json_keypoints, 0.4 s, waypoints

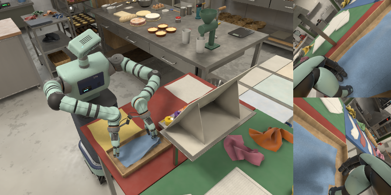R 636 -115 878, -5 -10 -99, 86 -51 1, 39, tips 12 14 105, 18 65 106, 3 65 106. L 655 101 866, 1 0 -100, -100 -8 -1, 20, tips 13 -23 104, 18 -56 105, 3 -55 105. Base. Camera 1370 -368 1828, -66 43 -62, 59 80 -7
{"right": {"points": [642.7, -102.6, 997.1, 611.2, -100.0, 877.7, 661.5, -129.9, 878.2], "thumb": [12.2, 13.7, 104.7], "index": [18.0, 64.9, 105.5], "middle": [3.5, 64.9, 105.6]}, "left": {"points": [654.2, 101.6, 986.3, 635.0, 99.5, 866.1, 675.3, 102.6, 866.4], "thumb": [12.8, -22.7, 104.1], "index": [17.6, -56.1, 105.3], "middle": [2.9, -55.4, 105.0]}, "base": [0.0, 0.0, 0.000]}

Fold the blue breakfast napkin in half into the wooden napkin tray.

{"right": {"points": [642.5, -102.3, 989.2, 610.7, -99.7, 869.8, 661.5, -129.7, 870.2], "thumb": [12.3, 13.2, 104.7], "index": [17.9, 64.3, 105.5], "middle": [3.5, 64.4, 105.7]}, "left": {"points": [654.3, 101.2, 986.2, 635.0, 99.2, 866.1, 675.4, 102.3, 866.4], "thumb": [12.6, -22.3, 104.5]}, "base": [0.0, -0.2, 0.000]}
